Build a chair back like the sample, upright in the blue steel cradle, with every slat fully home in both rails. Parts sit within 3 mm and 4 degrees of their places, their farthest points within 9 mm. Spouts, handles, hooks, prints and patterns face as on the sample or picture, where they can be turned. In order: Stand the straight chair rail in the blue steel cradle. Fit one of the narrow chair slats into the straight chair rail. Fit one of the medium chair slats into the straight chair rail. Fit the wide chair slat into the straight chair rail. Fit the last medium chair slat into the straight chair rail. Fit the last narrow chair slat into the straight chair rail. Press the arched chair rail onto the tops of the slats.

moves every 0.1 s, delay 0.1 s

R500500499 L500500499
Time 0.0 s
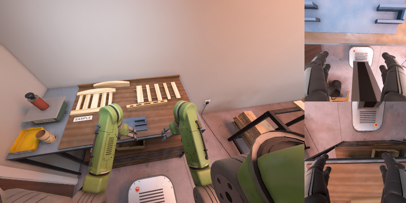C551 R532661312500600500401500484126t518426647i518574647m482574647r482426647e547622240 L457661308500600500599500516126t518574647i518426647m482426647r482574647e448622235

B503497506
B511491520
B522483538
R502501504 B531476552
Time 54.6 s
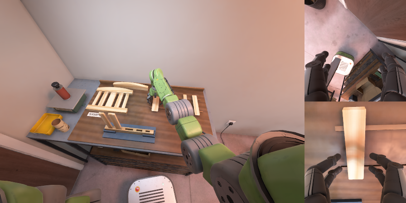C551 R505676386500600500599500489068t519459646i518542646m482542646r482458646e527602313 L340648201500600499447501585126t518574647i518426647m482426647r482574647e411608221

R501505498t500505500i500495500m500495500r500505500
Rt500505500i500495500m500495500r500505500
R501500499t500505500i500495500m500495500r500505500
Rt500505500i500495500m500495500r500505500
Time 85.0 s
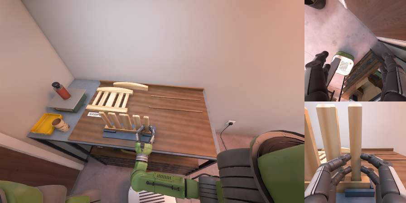C551 R490658322510498599599498490019t519484645i518519646m482519646r482484645e556638248 L340648202500600500447500585126t518574647i518426647m482426647r482574647e410608223

R503507502
R502503502
R501501501499500500500
R501500501500500500500
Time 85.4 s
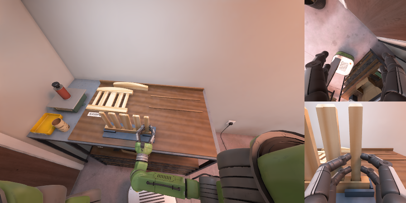C551 R490658321511499599599498489019t519485645i518519646m482519646r482484645e557638247 L340648202500600500447500585126t518574647i518426647m482426647r482574647e410608223

R502499500
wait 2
R501500501t500524488i500465482m500465482r500533482
R501501500t500509497i500487496m500487496r500512496
R501501500t500499500i500500501m500500501r500500501
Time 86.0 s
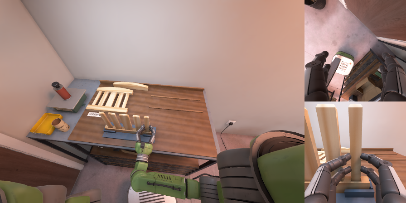C551 R490658321511499599599498489019t519484646i518519646m482519646r482484645e557638247 L340648202500600500447501585126t518574647i518426647m482426647r482574647e411608222

Rt500499500i500501500m500501500r500499500
Rt500499499i500501499m500501499r500499499
R501501499t500499499i500501499m500501499r500499499
R500500495t500495500i500504500m500504500r500495500
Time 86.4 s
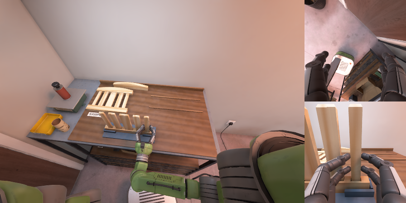C551 R490658321511499599599498489024t519482646i518522646m482521646r482481646e557638247 L340648202500600500447501585126t518574647i518426647m482426647r482574647e411608222

R500500490t500494500i500505500m500505500r500494500
R500500487t500495501i500503500m500503500r500495501
R500500486i500501500m500501500
R500500491i500499500
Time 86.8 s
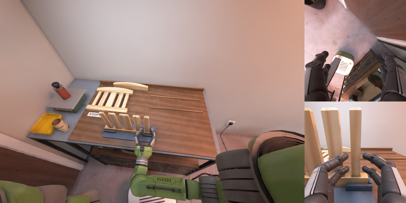C551 R490658316510499599599498490034t519476646i518526646m482525646r482475646e557638247 L340648202500600500447501585126t518574647i518426647m482426647r482574647e410608222

hold
hold
R501500500
R502500499t500497500i500503500m500503500r500497500
R506499498500501502500t500493500i500507500m500507500r500493500
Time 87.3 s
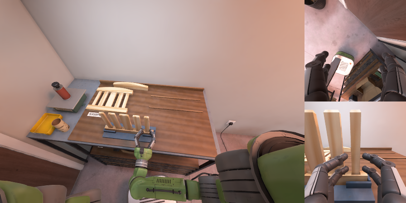C551 R490658315511499599599498489034t519475646i518525646m482525646r482475647e557638248 L340648202500600500447501585126t518574647i518426647m482426647r482574647e411608222

R513498495500503503500
R523495491499506506500
R533492489499508510500
R540487490499511512500
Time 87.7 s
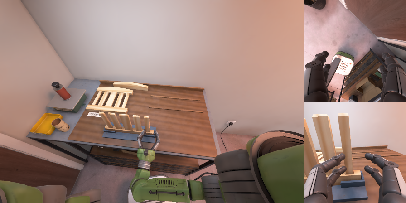C551 R497657312516501599599505484047t519468647i518532646m482532646r482468647e560637248 L340648202500600500447501585126t518574647i518426647m482426647r482574647e411608222

R542481494499513514500
R539475501498513515500
R534470509498513515500e512494491
R528468519499514514500e502498486
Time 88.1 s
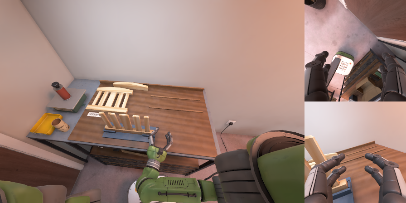C551 R514648311532509594591524467048t519468646i518532646m482532646r482468647e569633248 L340648202500600500447501585126t518574647i518426647m482426647r482574647e410608222

R523467528499514514500e490500484
R519468537499514515500e478503485 Le500499500
R516472542499514515500
R514477547499514515500
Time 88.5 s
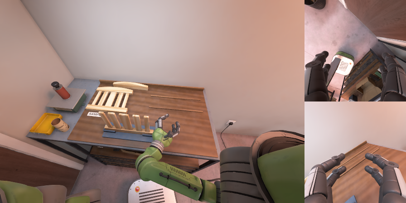C551 R523634323547520586576541449048t519468646i518532646m482532646r482468647e566632242 L340647202500600500447500585126t518574647i518426647m482426647r482574647e410607222

R514482549499513515500
R515486550499512515500
R517490550499512515500
R520493549499513515500
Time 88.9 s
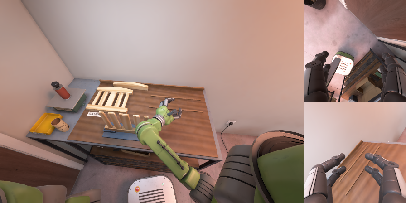C551 R529628343557533575554553435048t519468646i518532646m482532646r482468647e549634246 L340647202500600500447501585126t518574647i518426647m482426647r482574647e411607222

R523496546499513516500
R526498542499512516500
R530499537498512515500
R535499532498512515500
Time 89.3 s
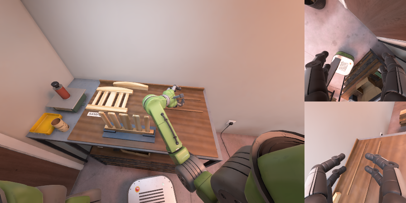C551 R539627362562548562527561426048t519468646i518532646m482532646r482468647e537631262 L340647202500600500447501585126t518574647i518426647m482426647r482574647e411607222

R540500526499512515500
R546500519499513515500
R550500513499513515500
R554499507499512515500
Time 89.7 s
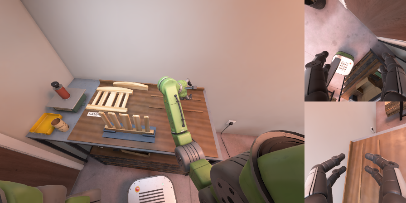C551 R556628372560563549499562421048t519468646i518532646m482532646r482468647e537627275 L340647202500600500447501585126t518574647i518426647m482426647r482574647e411607222

R556499502499512515500
R557499498499512514500
R558499497499512513500
R558499496498512513500e526485515
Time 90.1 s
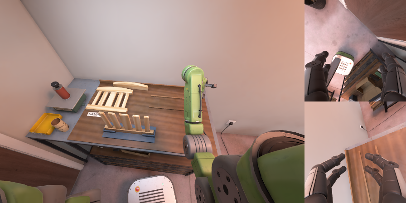C551 R580629373553576537472557423048t519468646i518532646m482532646r482468647e545623284 L340647202500600500447501585126t518574647i518426647m482426647r482574647e410607222

R558499495498511513500e529483516
R558498496499511514500e532482517
R558499497499512514500e535480518
R558498500499513514500
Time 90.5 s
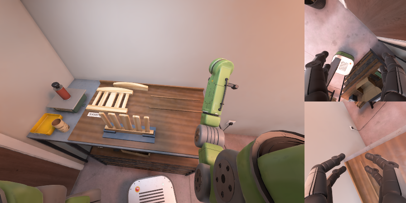C551 R604630371541587527448547429048t519468646i518532646m482532646r482468647e558617291 L340648202500600500447501585126t518574647i518426647m482426647r482574647e410608222

R555498503499512514500
R548498505499511512500
R540498506499510510500
R528498505499507507500
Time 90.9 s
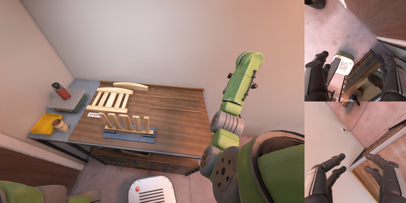C551 R626630373527595518428532439048t519468646i518532646m482532646r482468647e573607300 L340648202500600499447501585126t518574647i518426647m482426647r482574647e410608222

R516497503500504504500
R506498501501502502500
hold
hold
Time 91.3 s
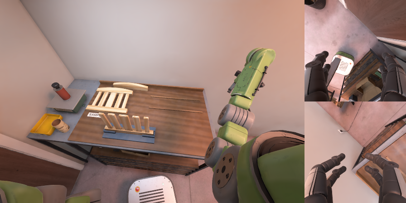C551 R632630374522596516422527443048t519468646i518532646m482532646r482468647e581600304 L340648201500600499447501585126t518574647i518426647m482426647r482574647e410608222

R499500500
B500500501
B500504510
B500510525
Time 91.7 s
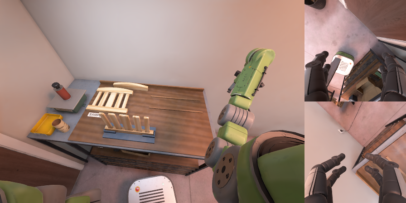C551 R632630374522596516423527443048t519468646i518532646m482532646r482468647e581600304 L340648202500600499447501585126t518574647i518426647m482426647r482574647e410609222

B499516543
B498520555
B498524563
B498525565
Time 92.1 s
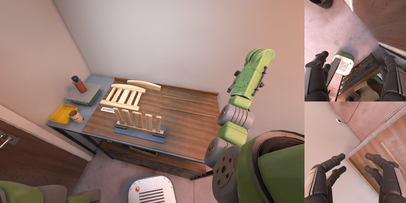C551 R631630374522596516423527443048t519468646i518532646m482532646r482468647e583600302 L339648201500600499447501585126t518574647i518426647m482426647r482574647e410609223

B498523562
B498519552
B499514537
B500507519
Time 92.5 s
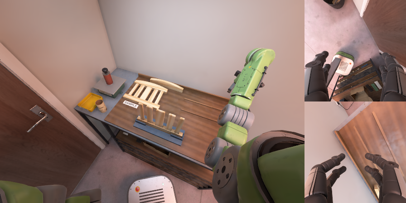C551 R632629374522596516423528443048t519468646i518532646m482532646r482468647e584600303 L340649201501600500447501585126t518574647i518426647m482426647r482574647e413608223

B501502510
B504503516
B508506531
B512510546
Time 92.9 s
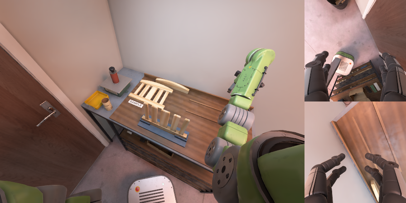C551 R631630375522596517423527443048t519468646i518532646m482532646r482468647e581600303 L339648202500600500447500585126t518574647i518426647m482426647r482574647e409609223

B514513557
B516516566
B517517571
B517516571
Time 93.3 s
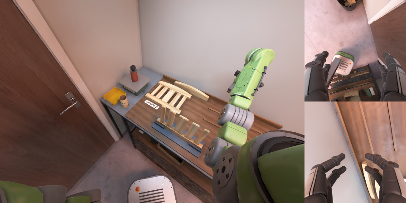C551 R631630374522596516423527443048t519468646i518532646m482532646r482468647e584600301 L339649201500600499447501585126t518574647i518426647m482426647r482574647e411609223

B516515567
B514513560
B512511549
B508507535
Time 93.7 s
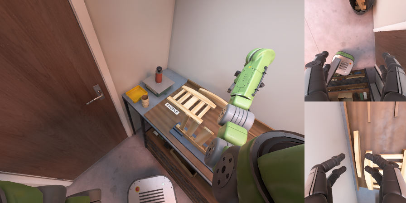C551 R632630374522596516423528443048t519468646i518532646m482532646r482468647e583600301 L340649201500600499447501585126t518574647i518426647m482426647r482574647e411608222

B505504520
hold
hold
hold
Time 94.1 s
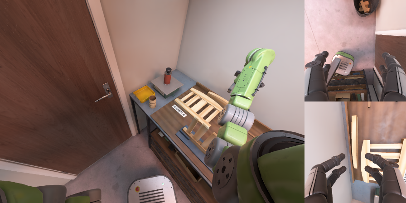C551 R632630374522596516423528443048t519468646i518532646m482532646r482468647e581601304 L340649201500600500447501585126t518574647i518426647m482426647r482574647e411608221

hold
hold
hold
hold
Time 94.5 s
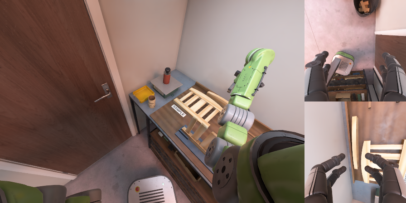C551 R632630374522596516423527443048t519468646i518532646m482532646r482468647e580601304 L340648202500600499447501585126t518574647i518426647m482426647r482574647e410609222

hold
hold
hold
R502504500
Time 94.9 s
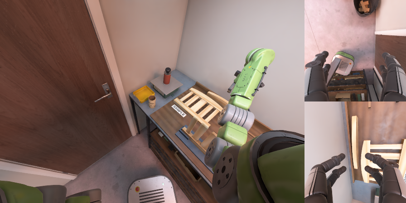C551 R632630374522596517423528443048t519468646i518532646m482532646r482468647e581601304 L340649201500600499447501585126t518574647i518426647m482426647r482574647e410609222

R503511501
R505521503
R507530505
R510537506
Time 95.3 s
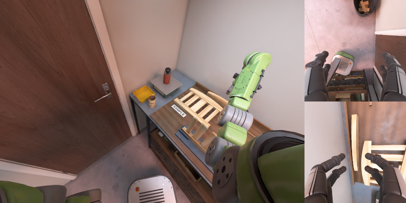C551 R633637376522596516423527443048t519468646i518532646m482532646r482468647e581602304 L340649202500600499447501585126t518574647i518426647m482426647r482574647e410609222

R511540506
R510541506
R509538506
R508533505
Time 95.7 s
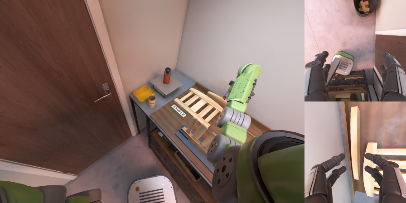C551 R638654379522596516423527443048t519468646i518532646m482532646r482468647e583607305 L340648201500600499447501585126t518574647i518426647m482426647r482574647e410608222

R506525504
R504517502
R503510500
R502504499
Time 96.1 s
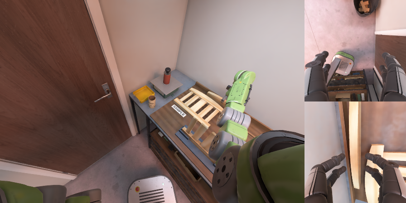C551 R640664381522596516423527443048t519468646i518532646m482532646r482468647e584608306 L340648201500600499447501585126t518574647i518426647m482426647r482574647e410608221

R500501499
hold
hold
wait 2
R500499498
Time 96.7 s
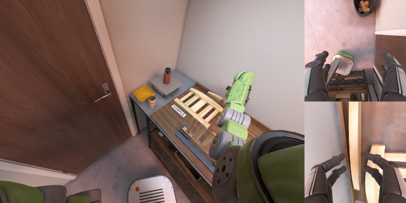C551 R640665381522596517423528443048t519468646i518532646m482532646r482468647e584609306 L340648201500600499447501585126t518574647i518426647m482426647r482574647e410609222

R499499498
R499499498
hold
hold
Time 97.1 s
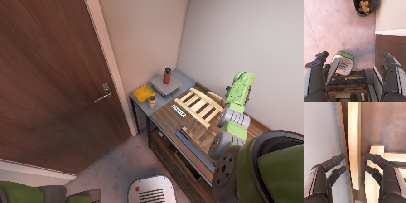C551 R640665380522596517423527443048t519468646i518532646m482532646r482468647e584609306 L340648201500600499447501585126t518574647i518426647m482426647r482574647e410609222

R502507502500499500500t500503500i500498500m500498500r500503500
R504516504t500505500i500495500m500495500r500505500
R505519504r500505500
R505517503t500505500i500495500m500495500r500505500
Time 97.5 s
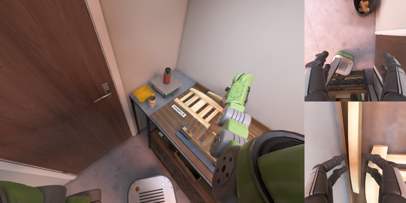C551 R641669382522596516423527442041t519472647i518529646m482530646r482471647e585608307 L340649202500600499447501585126t518574647i518426647m482426647r482574647e410609222

R503511501500500499500t500505500i500495500m500495500r500505500
R501505500t500505500i500496500m500495500r500505500
R500501499t500505500i500496500m500495500r500505500
Rt500505500i500496500m500496500r500505500
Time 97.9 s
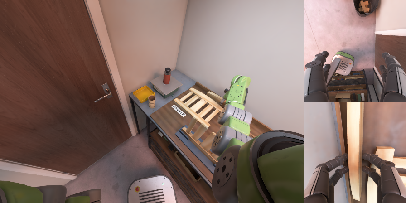C551 R642674382522596516423528442030t519478646i518524646m482524646r482477647e585607308 L340648201500600499447501585126t518574647i518426647m482426647r482574647e410609221

Rt500505500i500496500m500496500r500505500
Rt500505500i500496500m500496500r500505500
Rt500499500i500496500m500496500r500505500
Rt500506498i500492498m500492498r500509497
Rt500519492i500475489m500475489r500526488
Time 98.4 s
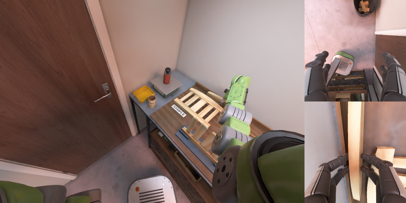C551 R642674383523596516423528442023t519482647i518521647m482520647r482481647e586607308 L340648201500600499447501585126t518574647i518426647m482426647r482574647e410609222

Rt500530484i500461477m500461477r500540475
Rt500532481i500457472m500456471r500543471
Rt500530483i500457472r500541473
Rr500540474
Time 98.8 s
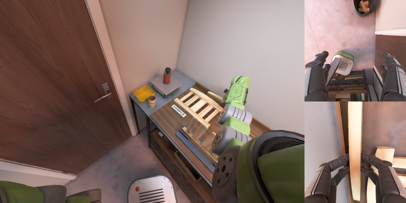C551 R642674383523596516423528442018t519485645i518519646m482519646r482485645e586607308 L340648201500600499447501585126t518574647i518426647m482426647r482574647e410609222

Rt499528484i500456472
L500499499
R500494499e501493500 L500495499e500495500
R500486499e501485500 L500487499e500487500
R500477499e501479500 L500479499e500480500
